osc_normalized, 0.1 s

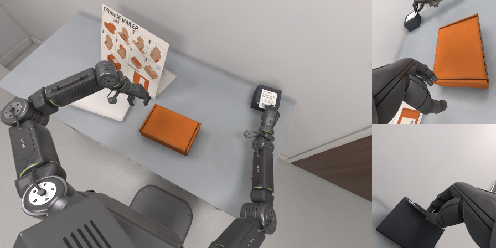R 761 -285 82, 83 8 -54, 54 6 84, 0, tips 13 34 104, 18 44 104, 3 45 106, -11 43 103, -23 41 92. L 482 243 158, -14 11 -98, -60 78 17, 40, tips 12 -13 104, 17 -65 105, 4 -65 105, -11 -66 102, -23 -68 92. Base. Camera 215 -93 851, 36 15 -92, 43 -90 2

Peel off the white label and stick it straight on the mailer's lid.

[-0.005, 0.001, 0.022, 0.000, 0.000, 0.000, 1.00, 0.000, 0.000, 0.000, 0.000, 0.000, 0.000, 0.000, 0.000, 0.000, 0.000, 0.000, 0.000, 0.000, 0.000, 0.000, 0.000, 0.000, 0.000, 0.000, 0.000, 0.000, 0.01, 0.000, 0.000, 0.000, 0.000, 0.000, 0.000, 0.000, 0.000, 0.000, 0.000, 0.000, 0.000, 0.000, 0.000, 0.000, 0.000, 0.000, 0.000]
